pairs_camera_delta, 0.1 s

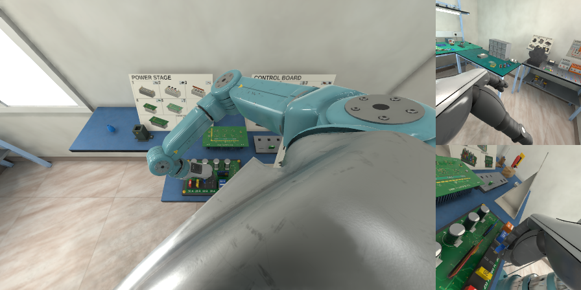R -53 135 587, 5 54 84, 100 -3 -3, 2, tips 16 38 124, 21 56 126, 4 55 126. L -478 147 219, -60 -3 80, 61 -65 44, 96, tips 15 12 123, 21 -106 124, 4 -106 125. Base. Head -44 56. Camera 1449, 0 -56 -83

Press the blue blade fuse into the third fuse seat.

R: position x=-2 y=+14 z=+19 rotation rx=+0.0 ry=-1.0 rz=-0.6 grip=-2 thumb thumb_x=+1 thumb_y=+16 thumb_z=-6 index index_x=-1 index_y=-10 index_z=-4 middle middle_x=+1 middle_y=-6 middle_z=-3 | L: position x=+1 y=+0 z=+0 | base forward=+0 left=+0 turn_left=+0.0
